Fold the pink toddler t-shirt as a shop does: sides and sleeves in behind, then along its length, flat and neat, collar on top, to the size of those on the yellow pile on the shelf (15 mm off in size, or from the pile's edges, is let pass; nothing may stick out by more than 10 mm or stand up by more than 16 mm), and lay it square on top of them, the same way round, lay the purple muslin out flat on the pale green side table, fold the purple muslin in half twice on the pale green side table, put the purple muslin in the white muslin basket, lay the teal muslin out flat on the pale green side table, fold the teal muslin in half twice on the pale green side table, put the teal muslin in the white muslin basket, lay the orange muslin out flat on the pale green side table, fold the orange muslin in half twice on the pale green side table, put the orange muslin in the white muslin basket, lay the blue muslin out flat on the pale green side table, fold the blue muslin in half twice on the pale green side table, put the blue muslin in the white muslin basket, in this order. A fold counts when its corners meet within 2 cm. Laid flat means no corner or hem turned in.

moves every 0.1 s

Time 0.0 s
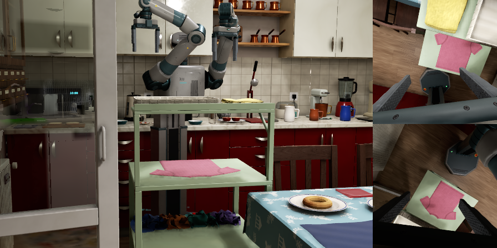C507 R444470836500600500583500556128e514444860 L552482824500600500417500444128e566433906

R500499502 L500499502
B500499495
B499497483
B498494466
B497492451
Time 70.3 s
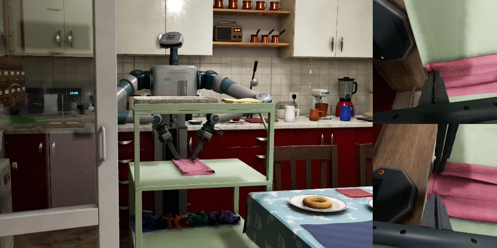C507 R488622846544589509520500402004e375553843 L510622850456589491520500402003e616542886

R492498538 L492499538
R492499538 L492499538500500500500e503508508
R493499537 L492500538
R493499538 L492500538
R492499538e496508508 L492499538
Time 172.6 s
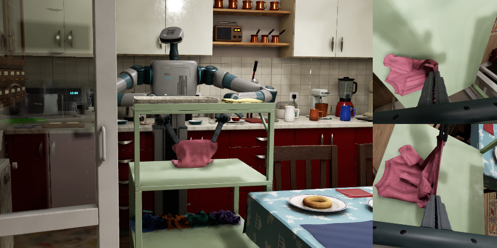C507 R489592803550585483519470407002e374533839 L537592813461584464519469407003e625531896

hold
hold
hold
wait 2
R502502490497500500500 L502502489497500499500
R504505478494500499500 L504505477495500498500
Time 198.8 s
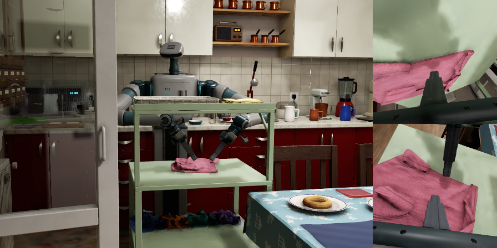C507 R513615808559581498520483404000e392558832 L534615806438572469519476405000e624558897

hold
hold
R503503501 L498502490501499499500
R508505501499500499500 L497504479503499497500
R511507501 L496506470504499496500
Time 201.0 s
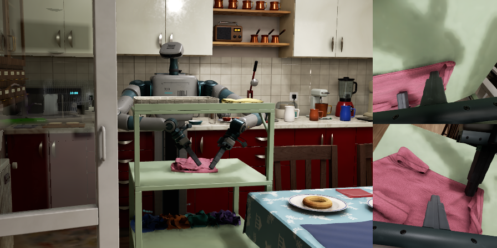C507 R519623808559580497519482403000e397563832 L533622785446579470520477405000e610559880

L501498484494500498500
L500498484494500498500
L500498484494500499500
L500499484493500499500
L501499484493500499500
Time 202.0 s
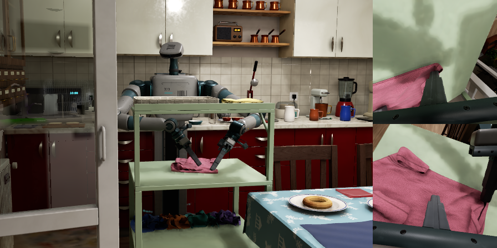C507 R519623808559580497519482403000e397563832 L534621771449574457518461410000e605561877

L501499484494500498500
L500499484494500498500
L500498484494499499500
L500499484493500499500
L500499484493500499500
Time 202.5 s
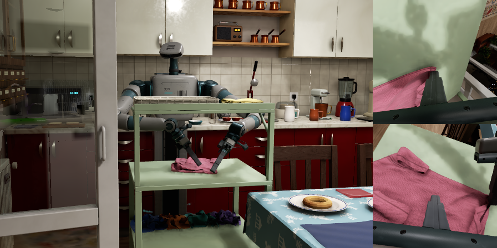C507 R519623808559580497519482403000e397563832 L534621764450571451517453414000e602562875

L501499484493500499500
L500499484494500499500
L500498484494499499500e490501493
L500496485494500498500
L500484489
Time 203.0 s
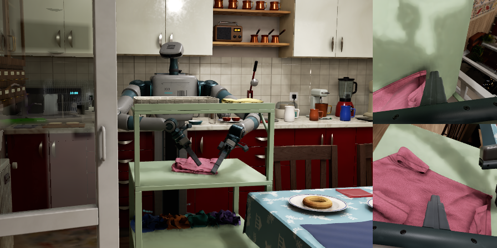C507 R519623808559580497519482403000e397563832 L534621757451568445516445418000e599563873

L500473494497500499500
L500473498
hold
L500492501
hold
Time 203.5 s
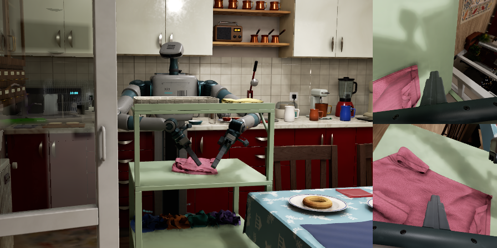C507 R520623808559580497519482403000e397563832 L534614756452567444516444419000e600560872

hold
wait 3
L492499513506500503500
L485498525512501505500
L478497536517501508500
L477497539518502508500e501496499
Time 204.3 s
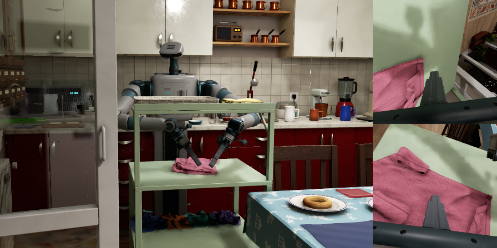C507 R519623808559580497519482403000e397563832 L531613762449570451518453414000e601559873

L476498540519502509500e500496498
L476498540519502509500
L475497540520502509500
L476498539519502508500
L476503534516501506500
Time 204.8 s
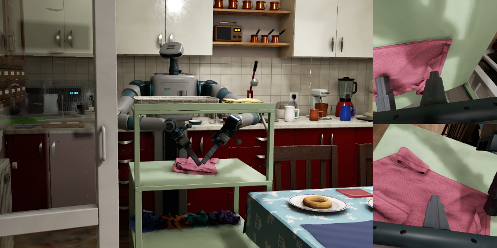C507 R519623808559580497519482403000e397563832 L521613778439574471520479404000e602558873

L477510529513501504500
L477515524511501503500
L479518522510501502500
L484518515507500502500
L492517508503500501500
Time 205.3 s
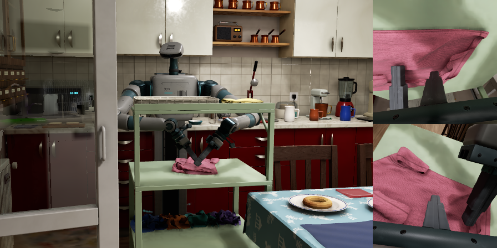C507 R519623808559580497519482403000e397563832 L512619787435574483520496402000e599561872

L497512499499500500500
L499506492497500499500
L500501488496500499500
L500499486495500499500
L500499485495500499500
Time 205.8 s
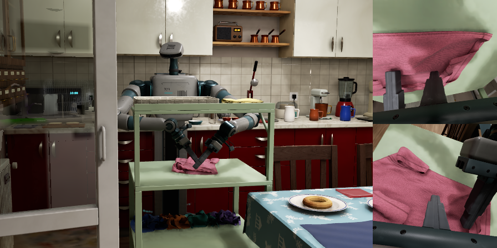C507 R519623808559580497519482403000e397563832 L512622785436574481520493402000e597563871

L500499485494500499500
L500499486495500499500
L500499486495500499500
L500498485495500499500
L500498485494499499500e492498493
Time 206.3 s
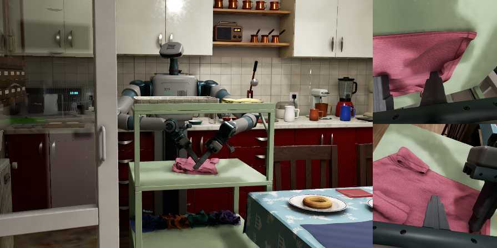C507 R519623808559580497519482403000e397563832 L512622779436573476520486403000e594564870

L500498485494499499500
L500499486494499499500
L500499486495500499500
L500499486495500498500
L500499485495500498500
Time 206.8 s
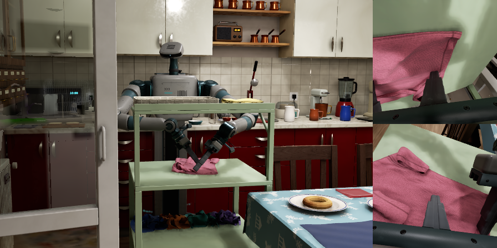C507 R519623808559580497519482403000e397563832 L512622772438573471520479404000e592563868

L499498485494500499500
L500498485494500499500
L500499486495500499500
L500499486495500499500
L500499486495500499500
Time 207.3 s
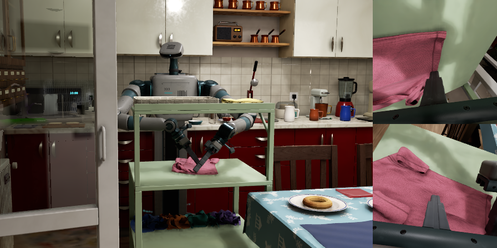C507 R519623808559580497519482403000e397563832 L512621766439571466519471406000e588564866

L500499486494500499500
L501499486495499499500
L500499486495499499500
L500496486495499499500
L499484490496500499500
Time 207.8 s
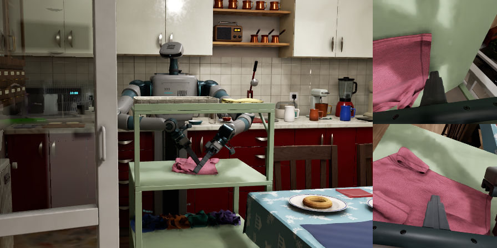C507 R519623808559580497519482403000e397563832 L512621760440569461519465408000e585564865

L500472495
L500472499
hold
L500493501
hold
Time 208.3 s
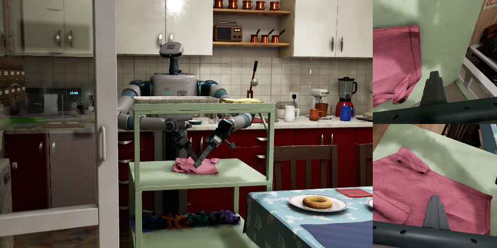C507 R519623808559580497519482403000e397563832 L512614758440569459519463409000e586561864

hold
R494495500 L506495516502500500500e513496506
R489489499 L512491532504500501500e529493514
R484482498 L518487545506500501500
R483478498500499500500 L519486550507500502500
